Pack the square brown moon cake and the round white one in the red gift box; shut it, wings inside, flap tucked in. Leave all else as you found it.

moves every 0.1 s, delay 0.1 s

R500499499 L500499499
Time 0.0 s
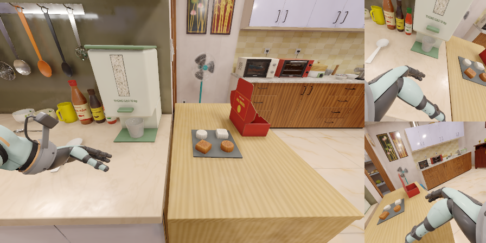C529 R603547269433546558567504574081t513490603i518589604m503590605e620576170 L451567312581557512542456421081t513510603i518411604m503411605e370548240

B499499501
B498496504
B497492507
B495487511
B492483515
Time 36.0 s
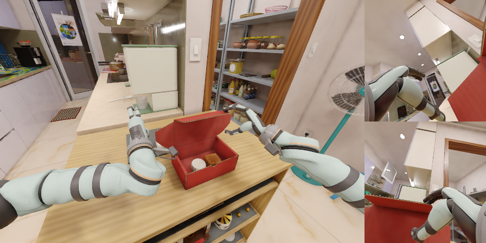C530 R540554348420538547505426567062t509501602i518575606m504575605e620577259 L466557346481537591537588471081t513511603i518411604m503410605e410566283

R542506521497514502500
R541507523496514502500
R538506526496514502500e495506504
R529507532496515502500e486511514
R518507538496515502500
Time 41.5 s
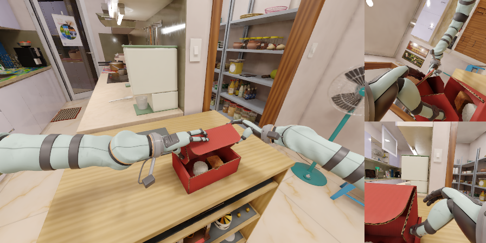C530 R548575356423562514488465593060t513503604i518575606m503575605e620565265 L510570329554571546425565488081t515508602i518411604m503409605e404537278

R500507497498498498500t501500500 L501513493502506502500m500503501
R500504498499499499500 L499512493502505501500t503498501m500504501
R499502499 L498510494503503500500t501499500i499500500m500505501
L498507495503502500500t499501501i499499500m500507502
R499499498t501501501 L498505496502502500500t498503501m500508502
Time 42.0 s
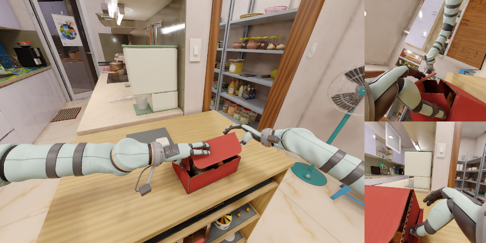C530 R548580355424564508483469593060t513502604i518575606m503575605e619568265 L511577325556571543422562500081t516507603i518412604m503406604e402545279

R499498498 L498503498t496503500m500508502
Rt502501501 Lt498503499m500508501
Lt499504498m500508501
Rt502500500
Lt499505498
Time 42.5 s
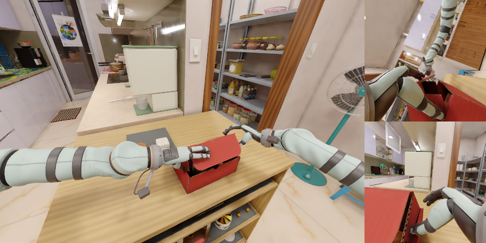C529 R548580355424564508483468593059t512504605i518575606m503575605e619568265 L511578324557570543421562502081t514508604i517411604m503409605e401547279

Lt498504498m500508501
R498498500 Lt499504498
R497498500 Lt500503499
Rt502501499 Lt501501500m501508501
Lt501500501
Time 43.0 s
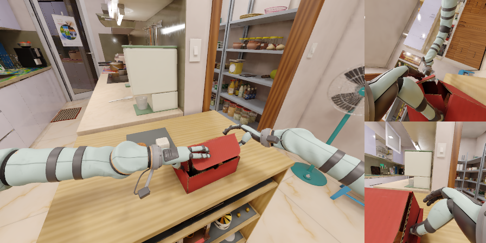C529 R548580356424564508483469593059t513503605i518575606m503575605e619568265 L511578324556570543421562502081t512509602i517411604m503410605e401547279

R499499500 Lt501499501
Lt501498501
Lt502498501
Lt502498501
Rt501500501 Lt502498500m499508501
Lm499508502
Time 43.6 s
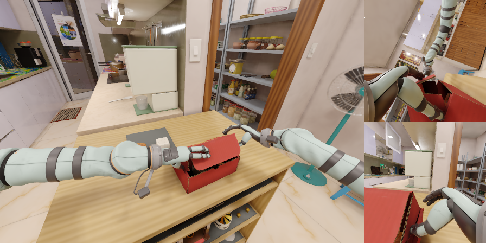C529 R548580356424564508483469593059t513504604i518575606m503575605e619568265 L511578324556570543421562502081t513507604i517411604m504410605e401546279

hold
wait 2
Lm499508501
hold
Lt503498501
hold
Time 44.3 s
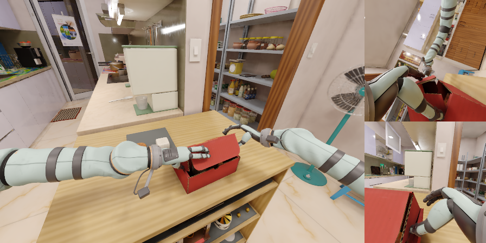C529 R548580356424564508483469593059t513504605i518575606m503575605e619568265 L511578324556570543421562503081t513507603i517411604m503411606e401546279

hold
Lt503498500m500507500
Rt500499500
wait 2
Lm499507501
Lt503499501
R502494498500499499500
R506488496500498497500t500500499
R508479490499496494500t501500499 Lt504498500m499506501
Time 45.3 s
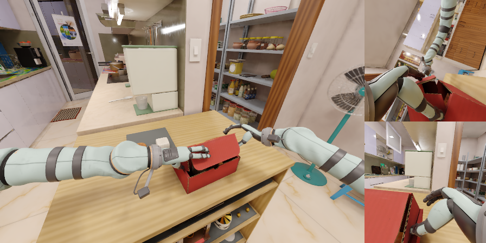C529 R549579355425565507482469593059t512503605i518575606m503575605e619567265 L510578324556570543421561503081t513507603i517411604m503411605e401546279

R509471482499494491500
R503471476499494491500
R492478475499495493500t500500501 L500501500
R482487478499496494500 L500501500
R474494482500497496500
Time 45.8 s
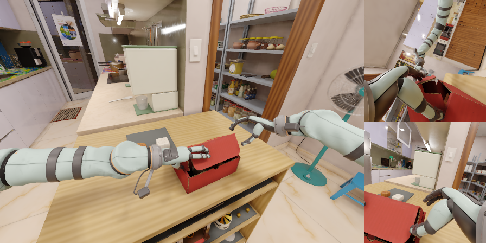C529 R549567345434575500470473592059t513503604i518575606m503575605e623557262 L511578324556570543421561503081t513507603i517411604m503410605e401547279

R470498485500497497500 Lm500506501
R469500486499497497500 L500502500
R471501487499498497500
R473501488500498498500e493497510 Lt505499501
R479504493e493499509
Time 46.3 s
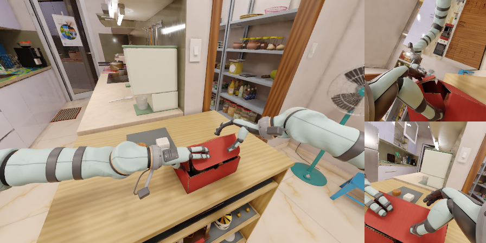C529 R534567337439579497464476590059t513504605i518575606m503575605e621553265 L510578324556570544421561503081t512506603i517411604m503410605e402546279

R486507499500500499500 Lm500507501
R492508504499501499500
R495509508498502500500
R496508509498503500500 Lt506500500
R496508509498503500500
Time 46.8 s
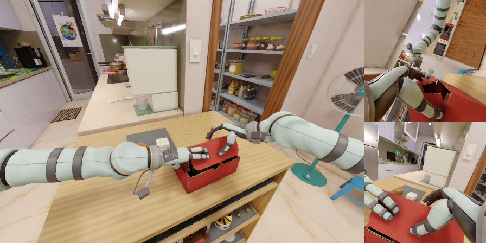C529 R528572338440580496465478591060t513503605i518575606m503575605e617554269 L510579324556570544421561503081t513505604i517411604m503414606e402547279

R497507508498503500500 Lm501500500
R498505506t499502500 Lm500495499
R498502504500501500500 Lm500494499
R499501502t498504500 Lt506501500
hold
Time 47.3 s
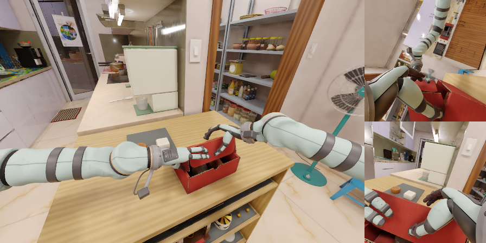C529 R527575342440580496468481593062t514501604i518575606m503575605e615555272 L510579324556571544421561502081t513505603i517411604m503412605e402546279

Rt497505500
Rt497505500
Rt497506500 Lt507501500
hold
hold
